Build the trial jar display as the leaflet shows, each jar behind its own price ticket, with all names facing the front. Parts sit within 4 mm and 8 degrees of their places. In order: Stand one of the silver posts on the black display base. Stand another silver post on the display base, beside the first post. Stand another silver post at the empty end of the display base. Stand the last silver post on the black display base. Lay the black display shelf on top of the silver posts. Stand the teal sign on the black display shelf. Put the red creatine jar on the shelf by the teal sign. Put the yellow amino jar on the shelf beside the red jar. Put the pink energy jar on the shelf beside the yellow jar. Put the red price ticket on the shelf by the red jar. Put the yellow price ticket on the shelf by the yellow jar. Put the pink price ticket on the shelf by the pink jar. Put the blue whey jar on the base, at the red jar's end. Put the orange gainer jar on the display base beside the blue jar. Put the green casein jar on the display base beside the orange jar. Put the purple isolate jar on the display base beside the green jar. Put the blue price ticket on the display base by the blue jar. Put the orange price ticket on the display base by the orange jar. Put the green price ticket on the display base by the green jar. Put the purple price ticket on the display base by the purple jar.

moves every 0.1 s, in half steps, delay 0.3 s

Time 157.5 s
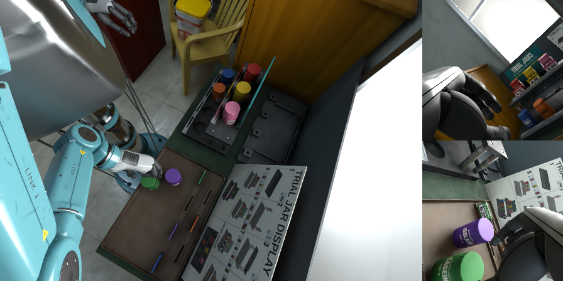C568 R456650277501597474600500501042t515508624i515586626m506543574e450563231 L435622399565574484428567517022t515472625i521435625m504435626e328563418

hold
R502516501498500501500t500501500
R502532501t500505500i500496500m500500499
R502534501t500502500i500499500m500500499
R500528500t500503500i500498500
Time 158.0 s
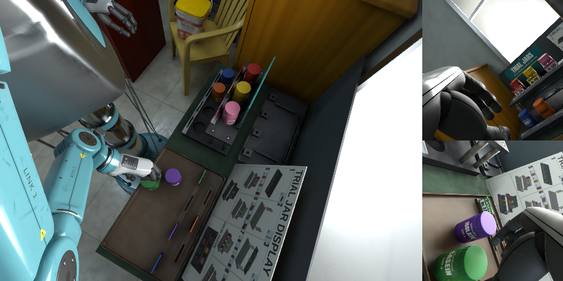C568 R456652276500597474600500500042t515508624i515586626m506543574e449563231 L435622399565574484428567517022t515472625i521435625m504435626e328563418

R500518500t501507500i501494500m500500499
Rt500501500i500499500m500500501
Rt500499500
Rt500501500i500498500
Rt500507500i500491500
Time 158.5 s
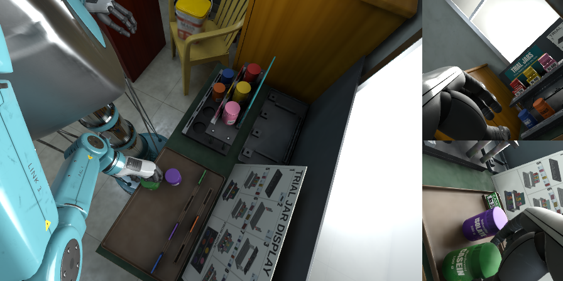C568 R456659276500596474600500500033t515514624i515581626m506544573e447567234 L435622399565574484428567517022t515472625i521435625m504435626e328563418

Rt500511500i500488500
Rt500502500i500498500
Rt501505499i501495499m500500498
Rt501510498i502491498m500500497
Rt501511498i501489498
Rt500513498i501487498m500500497
Rm500500497
Rm500500497
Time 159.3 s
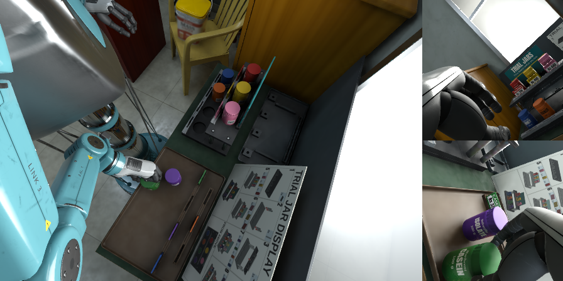C568 R456659276500596474600500500029t515516624i515577626m506544574e447567234 L435622399565574484428567517022t515472625i521435625m504435626e328563418

Rm500500497
R500496500
R501482502m500500497
R501466504500498500500
R505452517500494500500m500500497e517486488
R511450536500490500500
R520462561500484500500
